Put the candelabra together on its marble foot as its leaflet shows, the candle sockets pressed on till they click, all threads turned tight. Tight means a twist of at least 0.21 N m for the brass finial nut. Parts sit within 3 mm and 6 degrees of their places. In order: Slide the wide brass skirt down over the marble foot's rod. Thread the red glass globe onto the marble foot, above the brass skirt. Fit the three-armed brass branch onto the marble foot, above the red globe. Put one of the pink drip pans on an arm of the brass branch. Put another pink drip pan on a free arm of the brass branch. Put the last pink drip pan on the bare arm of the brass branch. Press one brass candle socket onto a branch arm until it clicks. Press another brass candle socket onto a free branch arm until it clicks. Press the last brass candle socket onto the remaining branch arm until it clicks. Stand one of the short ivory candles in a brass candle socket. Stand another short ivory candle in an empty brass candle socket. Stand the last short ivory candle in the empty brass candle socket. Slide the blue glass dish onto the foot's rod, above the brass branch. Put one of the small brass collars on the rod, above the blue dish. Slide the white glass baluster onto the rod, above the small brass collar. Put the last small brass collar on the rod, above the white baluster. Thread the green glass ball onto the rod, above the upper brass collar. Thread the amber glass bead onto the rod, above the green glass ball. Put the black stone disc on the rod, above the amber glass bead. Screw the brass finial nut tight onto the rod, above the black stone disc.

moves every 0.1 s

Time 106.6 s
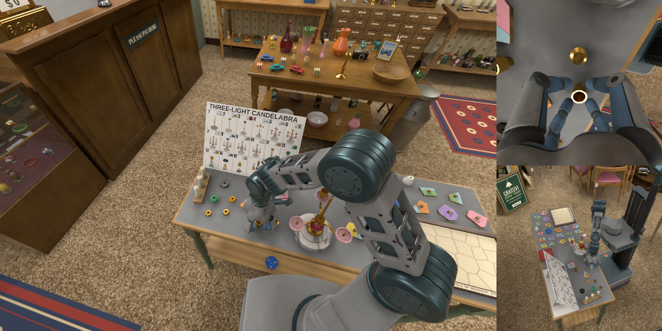C550 R513685341500600500436500423039t500471657i528500657m500529657r472500657e548565310 E508550

Rt500504500i495500500m500496500r505500500
Rt500504500i495500500m500496500r505500500
Rt500504500i495500500m500496500r505500500
Rt500504500i495500500m500496500r505500500
Rt500504500i495500500m500496500r505500500
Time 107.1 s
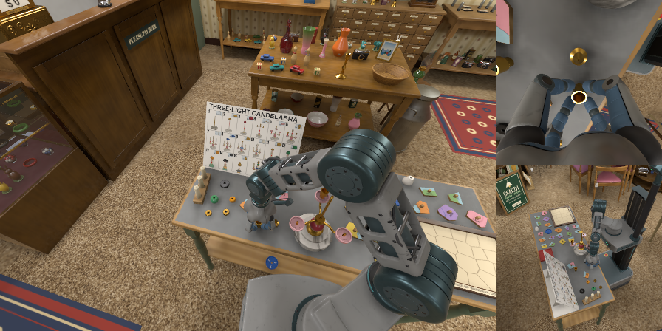C550 R513685341500600500436500423029t500476657i522500657m500524657r478500658e549565310 E508550

Rt500504501i500500499m500496501r500500499
Rt500504500i500500499m500496500r500500499
R500499500t500500499i497500499m500499500r504500499
R500493500t500510494i480500491m500483491r521500491
R500484500500502500500t500521488i465500479m500468479r535500479
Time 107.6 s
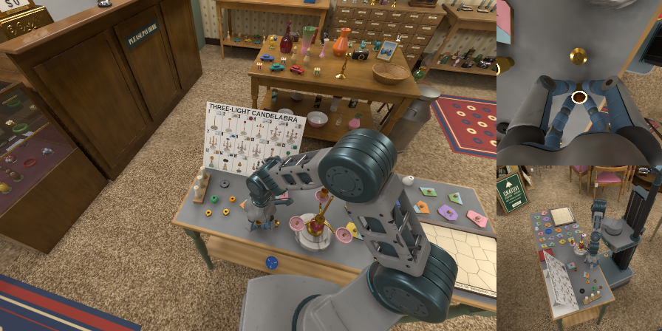C550 R514684341500600500436500423022t500480657i520500657m500521657r480500658e549564310 E508550

R501471499500505500500t500527483i457500468m500459469r543500468
R501461499500508500500
R503453496500510500500r542500468e521482479
R506449493499511500500
R510449488499511500500
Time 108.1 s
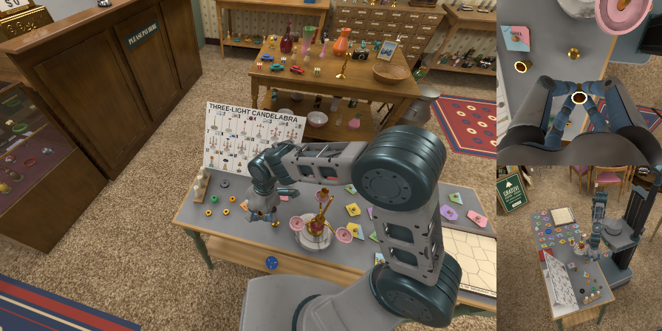C550 R515663339500600500425500434019t500481656i519500657m500519657r481500657e559555301 E508550

R515452484500512500500
R521458478500512499500
R526464471499512499500
R531473467499512500500
R536481465499512500500
